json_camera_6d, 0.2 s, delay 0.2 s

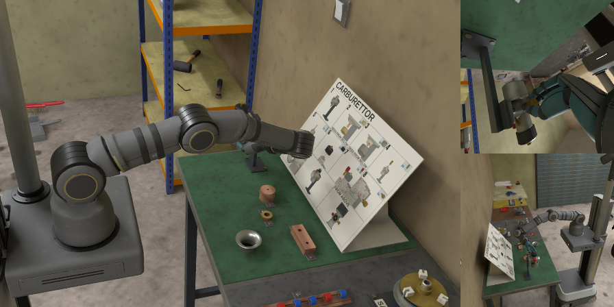R 45 -57 1410, -30 -55 78, -81 58 10, 10, tips 13 26 104, 20 49 105, 6 50 105. Base. Camera 903, 6 -82 -56
{"arm": {"position": [0.045, -0.057, 1.410], "rotation": [0.503, 0.606, 0.616, -0.812, 0.576, 0.096], "gripper": 0.010, "thumb": [0.013, 0.026, 0.104], "index": [0.020, 0.049, 0.105], "middle": [0.006, 0.050, 0.105]}, "base": [0.000, 0.000, 0.000]}

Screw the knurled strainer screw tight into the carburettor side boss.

{"arm": {"position": [0.044, -0.059, 1.409], "rotation": [0.512, 0.594, 0.621, -0.806, 0.581, 0.109], "gripper": 0.014, "thumb": [0.013, 0.023, 0.105], "index": [0.020, 0.051, 0.106], "middle": [0.005, 0.052, 0.106]}, "base": [0.000, 0.000, 0.000]}
